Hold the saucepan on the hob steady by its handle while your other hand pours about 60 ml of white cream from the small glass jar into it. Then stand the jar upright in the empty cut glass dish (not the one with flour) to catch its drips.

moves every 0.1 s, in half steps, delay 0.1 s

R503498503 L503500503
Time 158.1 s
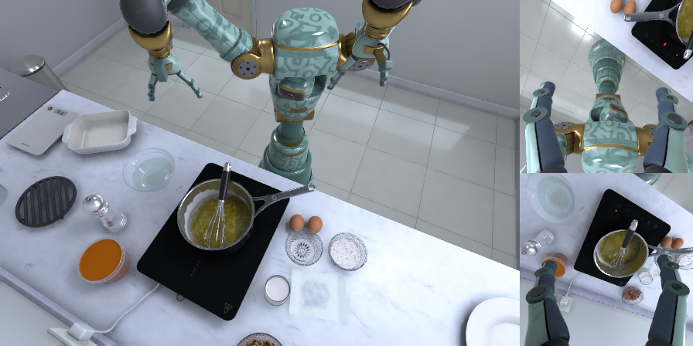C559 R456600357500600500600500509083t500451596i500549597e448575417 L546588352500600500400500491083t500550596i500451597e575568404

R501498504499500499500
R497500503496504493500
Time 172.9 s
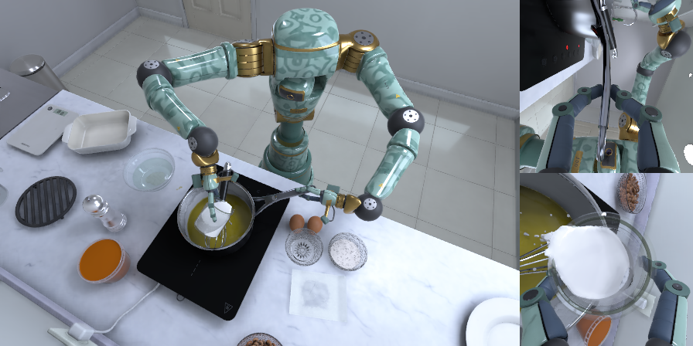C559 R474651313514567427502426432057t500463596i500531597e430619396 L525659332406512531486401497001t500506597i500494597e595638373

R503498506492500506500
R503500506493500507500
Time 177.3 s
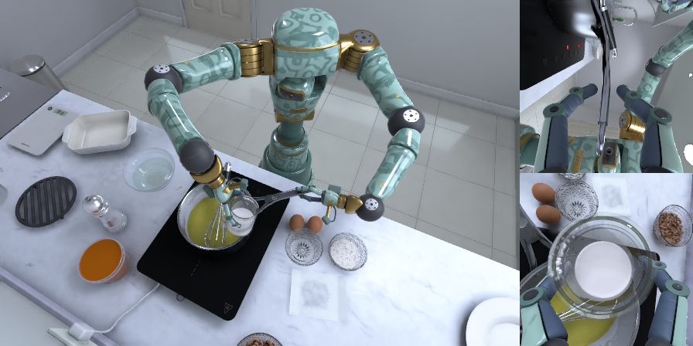C559 R493646310549580465478472406057t500463596i500531597e441613383 L526659332406512531486401497024t500519597i500484597e596637373

R610504490514500486500 L554492488t500526499i500472499
R607514490514500486500e571506450 L569488484
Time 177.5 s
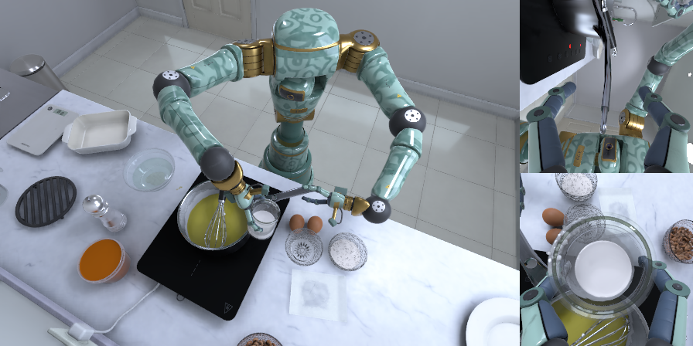C559 R505646309553579470477479405057t500463596i500531597e447613378 L531659330406512531486401497065t500539597i500463598e596637373

R603528492515500487500e576516451 L578486481
R588552493515500487500e567532460 L573488482
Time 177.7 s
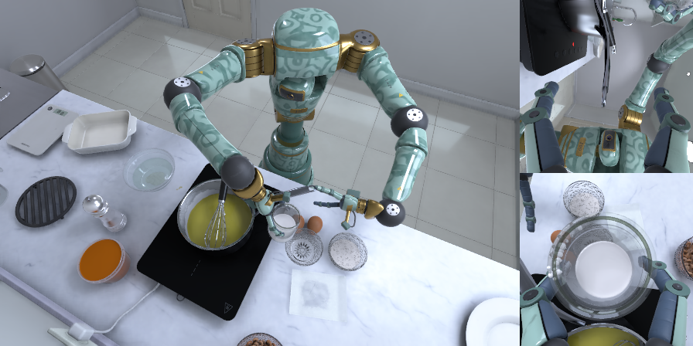C559 R517648307557578474476486404057t500463596i500531597e454613372 L539657328406512531486401497083t500549596i500453597e597637374

R568574493514502486500 L559490488
R540582497511502489500 L540492494i500499500
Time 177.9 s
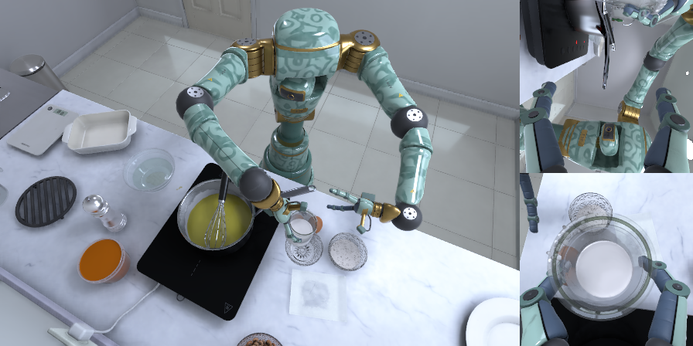C559 R526656306561576479475493403057t500463596i500531597e461616368 L547657325406512531486401497083t500550596i500452597e597637374

R516576501507500493500 L524494498
R503556506504498496500
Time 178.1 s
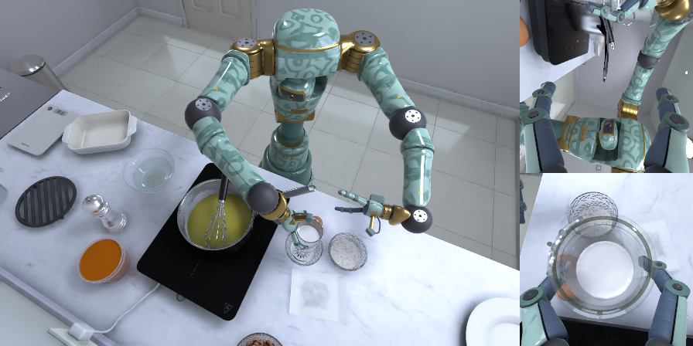C559 R530665305564574481474498403057t500463596i500531597e465622365 L551656324406512531486401497083t500550596i500451597e596637373

R499534504503500497500 L502498507
R499514504
